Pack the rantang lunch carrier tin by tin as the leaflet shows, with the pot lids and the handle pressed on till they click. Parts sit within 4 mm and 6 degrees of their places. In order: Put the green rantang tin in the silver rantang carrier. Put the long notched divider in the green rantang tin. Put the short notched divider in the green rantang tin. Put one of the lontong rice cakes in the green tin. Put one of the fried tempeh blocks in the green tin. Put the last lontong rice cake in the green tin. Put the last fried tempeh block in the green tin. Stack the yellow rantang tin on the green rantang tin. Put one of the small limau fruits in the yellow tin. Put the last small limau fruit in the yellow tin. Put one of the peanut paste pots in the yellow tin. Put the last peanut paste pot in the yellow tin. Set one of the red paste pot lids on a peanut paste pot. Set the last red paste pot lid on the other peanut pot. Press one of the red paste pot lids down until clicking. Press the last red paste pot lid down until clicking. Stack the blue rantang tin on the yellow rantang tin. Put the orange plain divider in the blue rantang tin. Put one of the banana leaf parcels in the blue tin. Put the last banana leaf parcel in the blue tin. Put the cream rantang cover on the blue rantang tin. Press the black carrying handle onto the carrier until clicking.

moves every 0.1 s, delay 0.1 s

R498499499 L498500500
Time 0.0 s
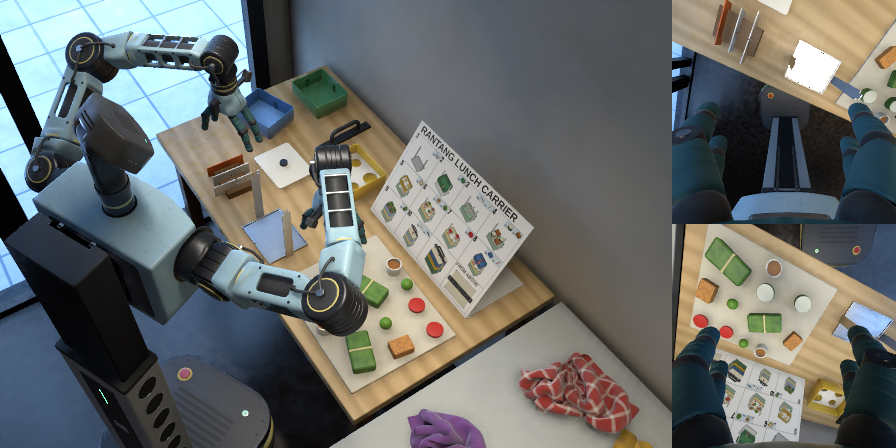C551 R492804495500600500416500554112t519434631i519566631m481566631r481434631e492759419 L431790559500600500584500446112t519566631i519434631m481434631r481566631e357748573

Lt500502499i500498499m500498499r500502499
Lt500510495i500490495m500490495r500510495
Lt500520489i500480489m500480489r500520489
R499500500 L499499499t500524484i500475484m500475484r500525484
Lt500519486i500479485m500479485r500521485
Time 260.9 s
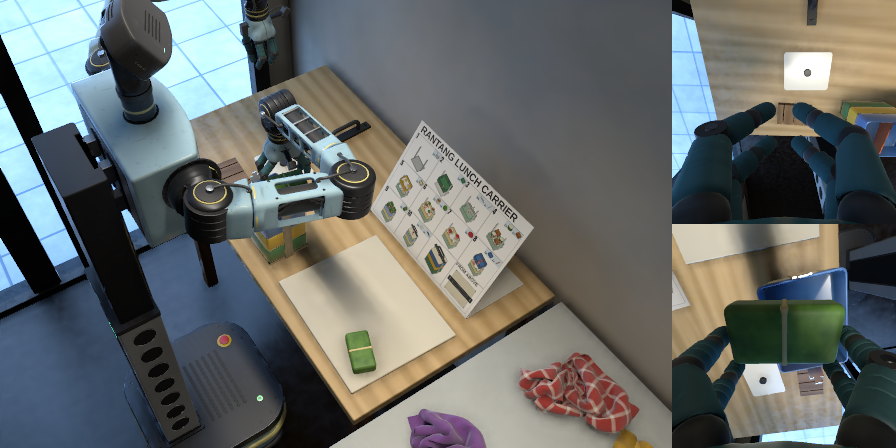C551 R456818552500600499410500457093t519446632i519555632m481548633r481452633e498758488 L445792629500600500556500417014t519515631i519485631m481485631r481515631e368741629

R456520525501485500500
R471528516501490500500
R485527507
R495518501
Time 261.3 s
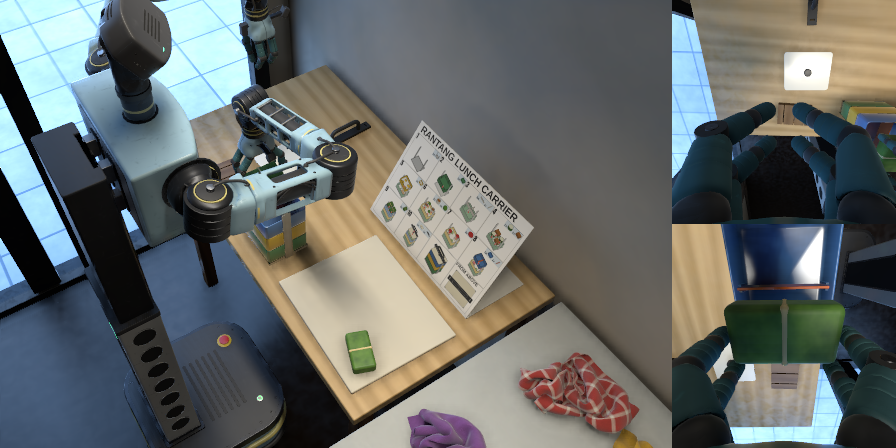C551 R444826559500600499417500445093t519446632i519555632m481548633r481452633e491762499 L444792629500600500556500417014t519515631i519485631m481485631r481515631e368741629

R499508498
hold
hold
hold
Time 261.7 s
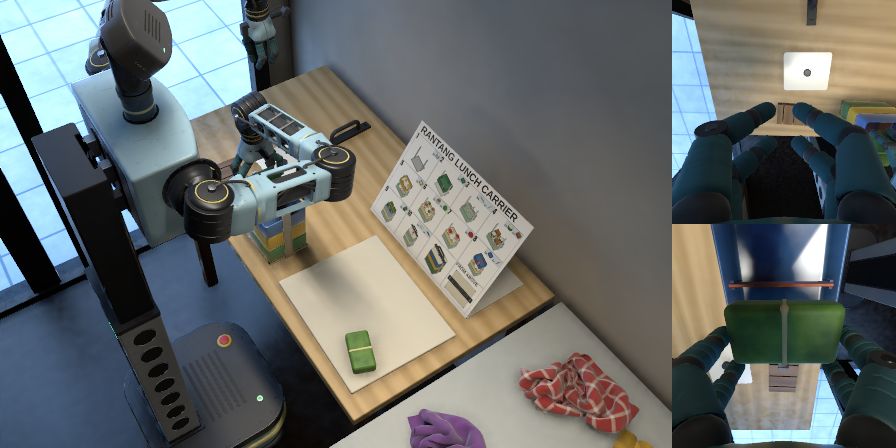C551 R444828559500600500417500445093t519446632i519555632m481548633r481452633e491763499 L445792629500600500556500417014t519515631i519485631m481485631r481515631e368741629

hold
hold
R501499498
hold
hold
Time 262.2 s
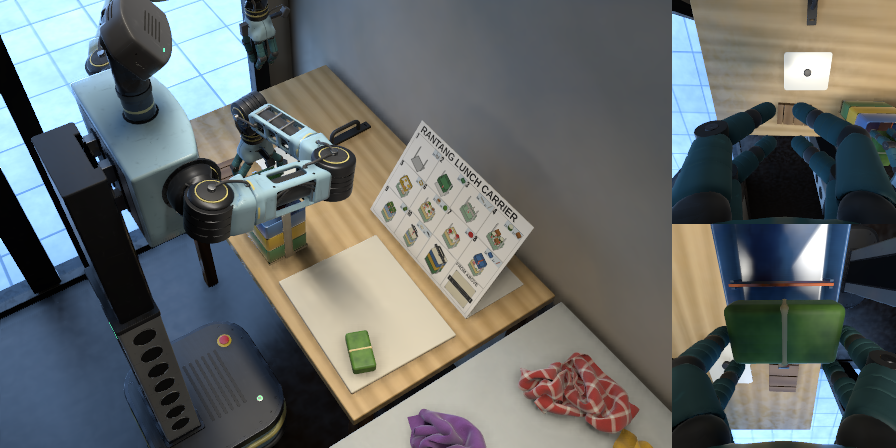C551 R444828559500600500416500445093t519446632i519555632m481548633r481452633e491763499 L445792629500600500556500417014t519515631i519485631m481485631r481515631e368741629

hold
R500507498
R500514498
R500517498500499500500
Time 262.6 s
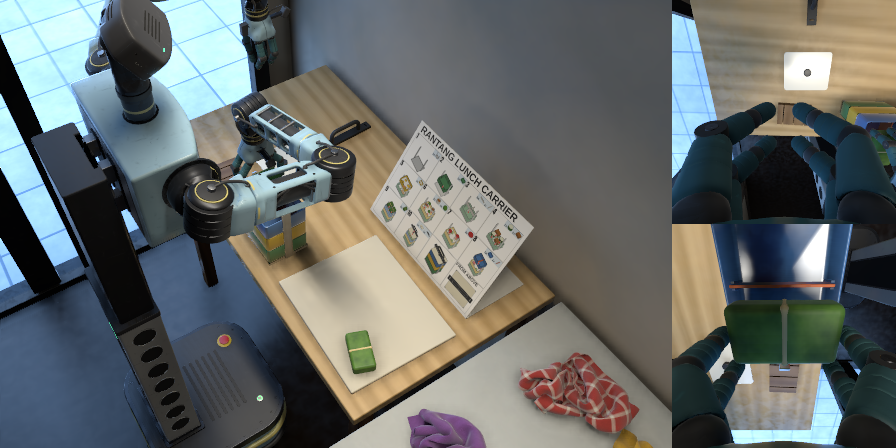C551 R444830559500600500416500445093t519446632i519555632m481548633r481452633e491764499 L445792629500600500556500417014t519515631i519485631m481485631r481515631e368741629

R500514498
R500508498
hold
hold
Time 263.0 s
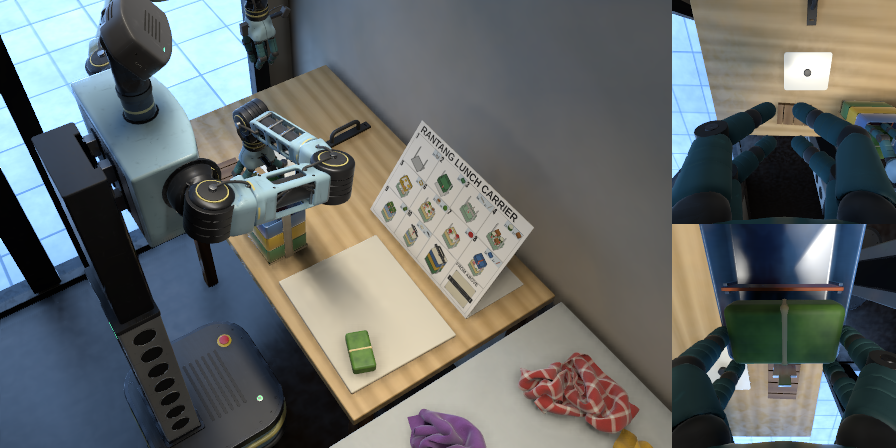C551 R444834559500600500417500444093t519446632i519555632m481548633r481452633e490766499 L445792629500600500556500417014t519515631i519485631m481485631r481515631e368741629

hold
R500500499t500503500i500494501
Rt500501500i500498500
Rt500499500i500501500m500501500r500499500
Rt500497500i500503500m500504500r500496500
Rt500495500i500505500m500506500r500494500
Rm500506500r500494500
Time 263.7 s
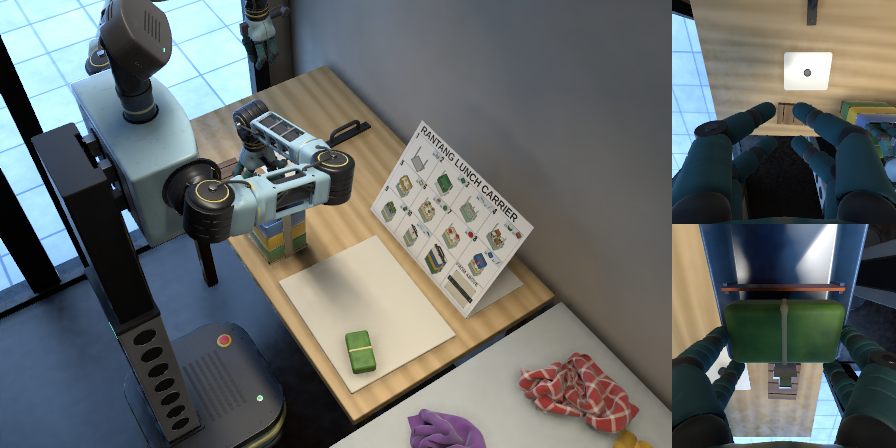C551 R445834559500600500417500444098t519444631i519558631m481550633r481450633e490766499 L445792629500600500556500417014t519515631i519485631m481485631r481515631e368741629

Rt500497500i500502500m500508499r500493499
Rm500507499r500494499
Rt500499500m500506499r500494499
Rm500504499r500496499
